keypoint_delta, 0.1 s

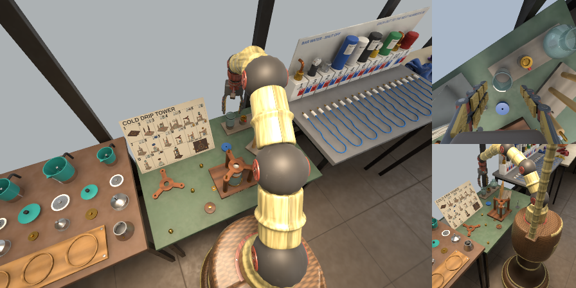R 90 792 779, 0 100 -1, 99 0 -11, 72. Base. Head -23 55. Camera 961, 0 82 57, 100 0 0

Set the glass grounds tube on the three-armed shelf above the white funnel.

R500511510500500503500500503 B500500500
